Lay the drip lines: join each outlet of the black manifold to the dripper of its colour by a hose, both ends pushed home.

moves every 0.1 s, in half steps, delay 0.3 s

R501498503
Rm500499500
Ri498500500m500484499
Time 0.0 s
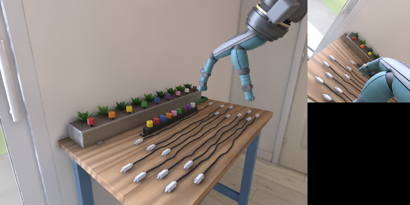C517 R533521338500600500437500578081t513490603i518589604m503590605e627490305

Ri496500500m500463488
Ri496500500m501452468
Ri497500500m502462463
Rm502482471
hold
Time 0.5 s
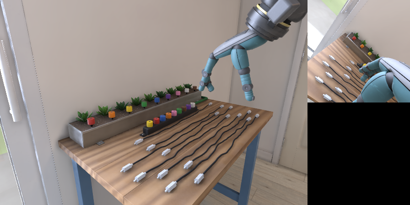C517 R533521338500600500437500578070t513490603i515589604m504555594e627490305

Rm500498494
Rm500500496
R501494503
R501480503e500482500
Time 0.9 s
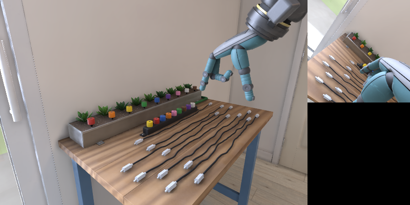C517 R533521338500600500437500578061t513490603i513589604m505536566e627490305

R501462503e500464500
R501448503e500448500
R501448503e498444499
R499460502e498458499
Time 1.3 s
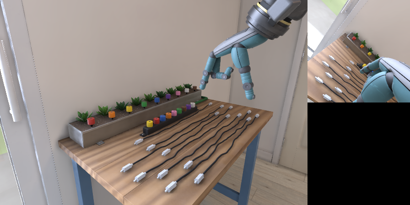C517 R533519338500600500437500578061t513489603i513589604m505537563e627488305

hold
hold
hold
hold
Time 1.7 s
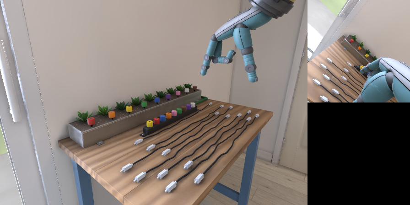C517 R533512338500600500437500578061t513489603i513589604m505537563e627481305

B501500500
B508498503
B521493509
R500500506 B536488516
B549485522
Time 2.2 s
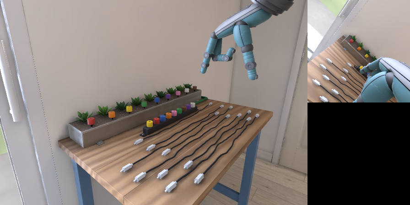C517 R532512338500600500437500577061t513489603i513589604m505537563e627481305

B557483525
B560482527
B558483526
B552485523
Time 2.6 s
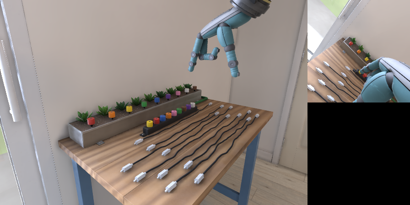C517 R525512348500600500433500574061t513489603i513589604m505537563e621481320

B541488518
B527491512
hold
hold
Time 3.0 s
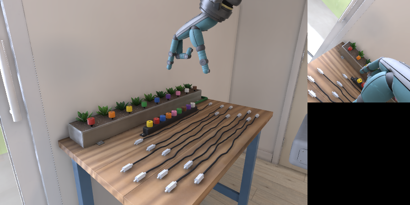C517 R515512359500600500428500569061t513489603i513589604m505537563e613481337

hold
hold
hold
hold
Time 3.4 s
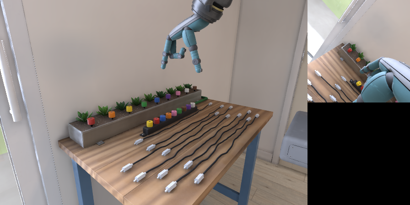C517 R514512359500600500427500569061t513489603i513589604m505537563e612481339

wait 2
R500492506499498502500
R499476515499496504500
R501450528495492509500
R503420539493486514500
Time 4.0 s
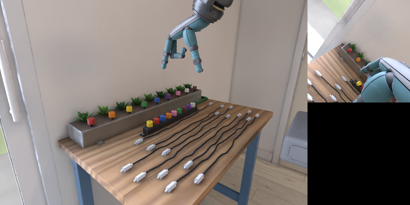C517 R514512360500600500427500569061t513489603i513589604m505537563e612480339

R507390549490480522500
R511366548490472530500
R515348543488468540500
R521340537485464550500
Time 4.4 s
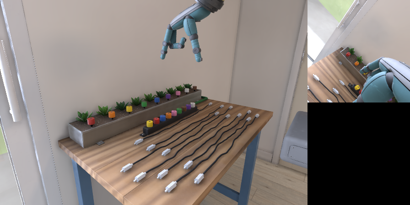C517 R514502364494600497423497564061t513489603i513589604m505537563e615475343

R522346541481464557500
R517370555476464557500
R504408573473468554500
R488460591469476547500e548458637
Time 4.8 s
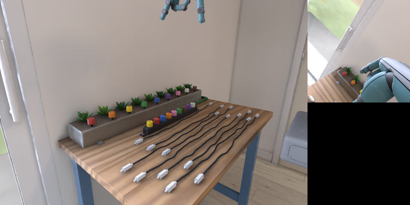C517 R516481369475596488416485552061t513489603i513589604m505537563e622467349

R468516605466486537500e522474651
R448570620461498522500e494490659
R433622627456510510500
R426666625454520497500
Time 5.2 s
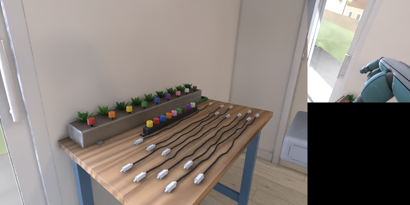C517 R515467380451581467416466541061t513489603i513589604m505537563e635457372

R430698611455524489500
R439722585462524483500
R451734557467522478500
R464732530474518476500
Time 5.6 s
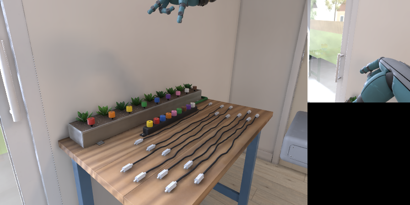C517 R504488399446570453420475554061t513489603i513589604m505537563e628459395

R477716511481514476500
R490688499486510478500
R498652493491508482500
R503610491494506485500
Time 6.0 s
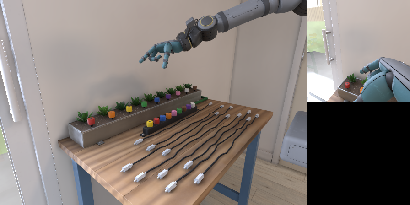C517 R497523406450568447424494565061t513489603i513589604m505537563e616468407

R504568493
hold
hold
hold
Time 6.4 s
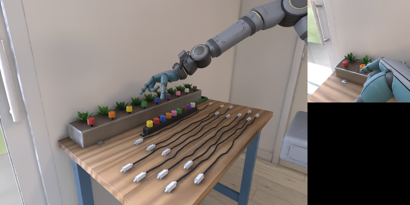C517 R497544404454570446426503567061t513489603i513589604m505537563e609474410

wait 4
R501496503
hold
hold
hold
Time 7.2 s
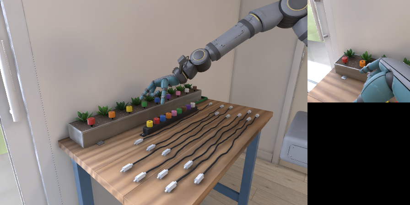C517 R497545404454571446426504568061t513489603i513589604m505537563e608475410

hold
R501508504t500505501i499496501
R498516506t500510501i499490501
R497522508t500512501i500488501
R495526509t500513500i500487500
R494530511t500512500i500488500
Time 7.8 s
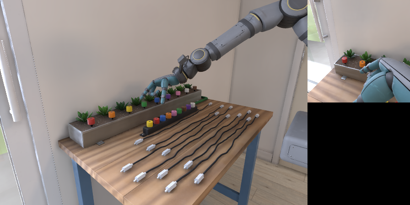C517 R497546404454571446426504568058t513492604i513587605m505537563e608475410

R494536511t500512500i500487500
R494540513t500514500i500487500
R494544513t500512500i500489500
R492548516t500509500i500495500
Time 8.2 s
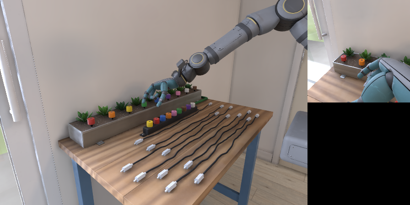C517 R497550406454571446426504568035t513507604i513571605m505537563e606478413

R492552516t500501500i500496500
R492554516t500503500
R492554516t500509497i501488497m500500499
R493550514500498500500t500501500i500499500m500500499
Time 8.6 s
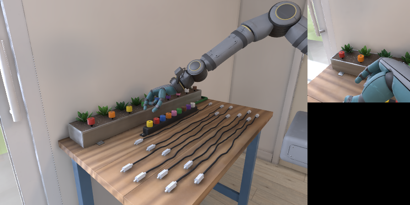C517 R495557407454571446426504568016t513520605i513559605m505537563e604484417

R493546514t500509498i501491498
R493542514t500497501i500505501m500500501
R494540513m500500501
R494536511i499506501
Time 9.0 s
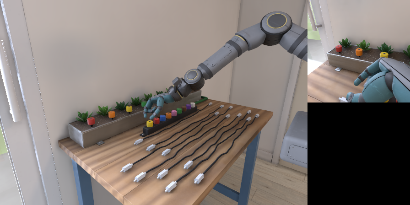C517 R494565410454571446426504567009t513524604i513553604m505537562e601490420

R495532509
R497526509
R497522509
R498516506
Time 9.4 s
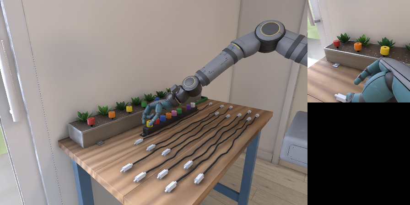C517 R493571411455571446426504567012t513522604i513557605m505537563e600496423

hold
hold
hold
hold
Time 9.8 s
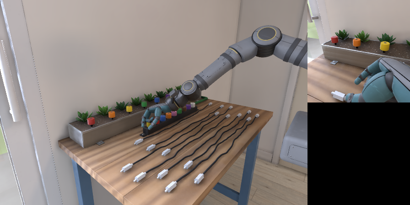C517 R492575413455571446426504567013t513522604i513557605m505537563e599499424

R496506494
R487516487
R478528478
R472536471
R474540470
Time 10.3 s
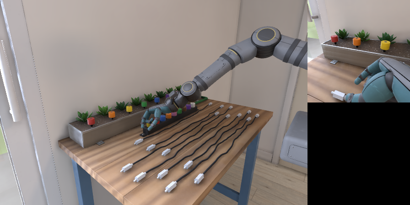C517 R492575412455571446426504567013t513522604i513557605m505537563e599499423

R479540474
R486538485
R494530494
R496520499
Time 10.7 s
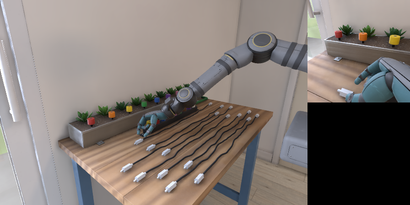C517 R487582407455571446426504567013t513522604i513557605m505537563e594505420

R500510500
hold
hold
hold
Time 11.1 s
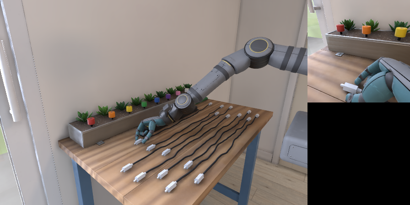C517 R486586406455571446426504567013t513522604i513557605m505537563e592508420

hold
R502502501
R502506501
hold
R502506501500500500500i500501501
hold
Ri499501501
hold
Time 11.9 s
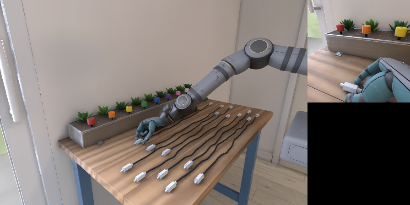C517 R486586407454571446426503567013t513522604i513557605m505537563e592509420

hold
Ri498502500
R501504498t500502500i499497500
Rt500505500i500494500
hold
Rt500504500i500493499
Rt500504500i500492499
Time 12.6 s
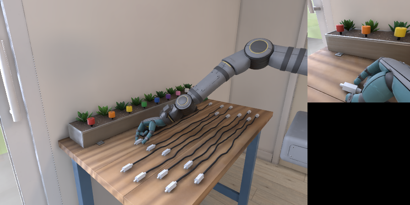C517 R486586407454571446426503567012t513522604i513556606m505537563e593509420

Rt500502500i500495499
Rt501511496i502486495m500500499
Rt502523490i504476488m500500497
Rt504531484i506469482
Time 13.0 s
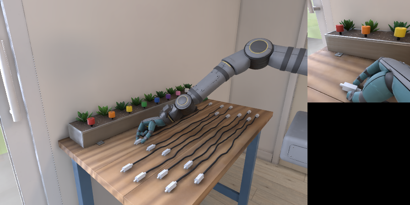C517 R486586407454571446426503567006t513526605i513552606m505537563e592509420

Rm500500497
Rm500500497
Rt503530485
Rm500500497
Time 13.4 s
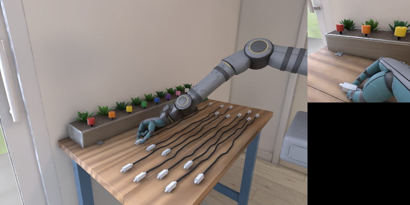C517 R486586407454571446426503567002t513528604i514548605m505537560e592509420

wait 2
R500482500t503527487i505474486m500500498
R500462500t503526488i505475487m500500498
R500438500506492496500t503525489i505476488m500500498
R500426500514486490500t503518493i503482492m500500498
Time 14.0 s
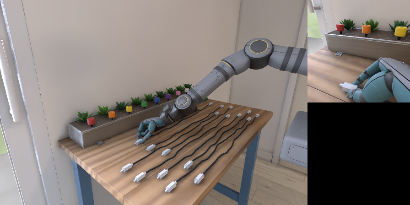C517 R486586407454571446426503567002t513528604i514548605m505537556e592508420

R498422499522476484500t502510497i502490497m500500498
R496422499528472480500m500501498
R497424501531468479500
R499428502532466479500i500490496
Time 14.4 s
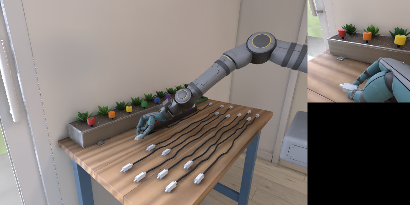C517 R486578406459574447423503564003t512528604i514549605m506537554e592499415

R504436506534466482500
R511444510536466483500
R518454515537466483500
R524462521537466485500
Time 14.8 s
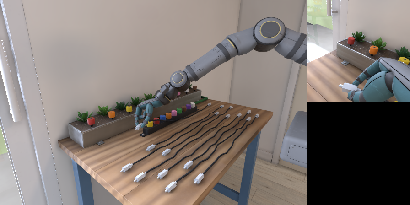C517 R486569406473584453415503553004t512527604i514549605m506538552e591493408

R528470522538466488500
R530476525537466490500
R531480526539466490500
R531484526539466492500t503511496i501491497
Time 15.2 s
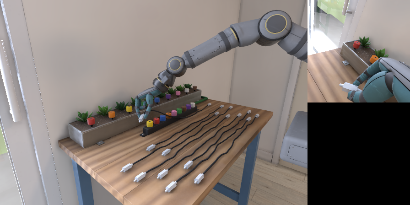C517 R489561409490594469406502535004t512527604i513549605m506538552e592488404

R533486526539466492500
R534490524538464494500
R535492527539464497500
R536494525539464498500
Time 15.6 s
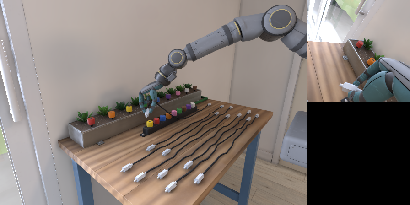C517 R494558413499599488401501517004t512527604i513549605m506538552e594484403

R536494525540466501500
R536496525539466503500
R537496528539466505500
R539496528538466507500
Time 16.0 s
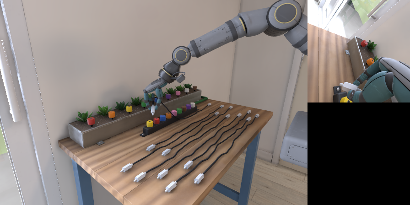C517 R500557418501600509400501498004t513527604i513549605m506538552e597480403

R539496528537466509500
R540498531539466509500
R541498533538466511500
R541500535538464513500
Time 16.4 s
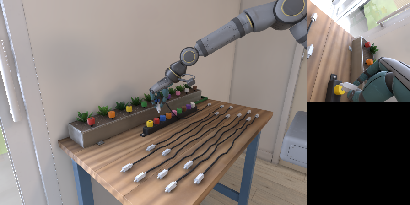C517 R505556423494596529402500480004t513527604i513549605m506538552e602475403

R541500540535464514500
R538504545535464516500
R527510551534466518500
R512520557531468519500
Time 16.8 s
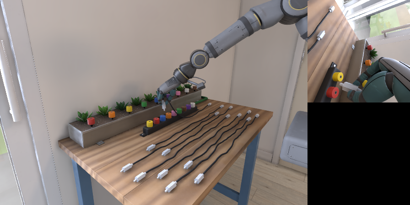C517 R510556428482587545407500462004t513527604i513549605m506538552e609472406

R492532554525474515500
R479544550517480512500
R476550534
R482548521505494504500
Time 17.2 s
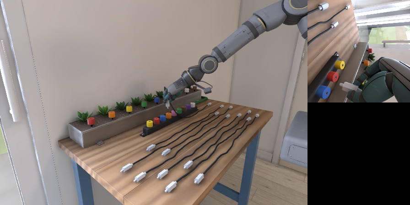C517 R514557436465576555416500446004t513527604i513549605m506538552e613475415

R492536510t501511497
hold
hold
hold
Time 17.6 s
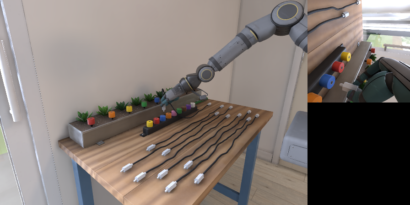C517 R510565442458571557420500440004t513527604i513549605m506538552e610482421

hold
R498504499499500502500
R498508499
R498510499
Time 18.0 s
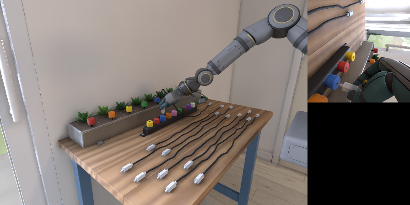C517 R510566442458571557420500440004t513527604i513549605m506538552e610482421

R497510501
R499508502
R501508503
R501508503
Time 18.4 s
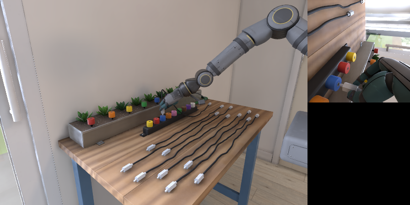C517 R509568442457571557420499440004t513527604i513549605m506538552e609483421

R501508503
hold
Rt503513496i502488496
Rt504515495i503486495
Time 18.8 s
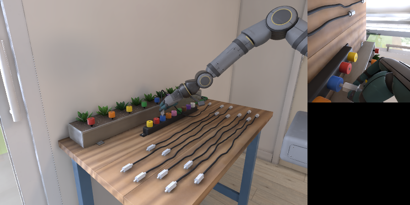C517 R509569442457570557420499440004t512527604i513549605m506538552e608484421

Rt504518493i503483493
Rt504519493i503481492
Rt504521491i503479490
Rt506525488i505474486
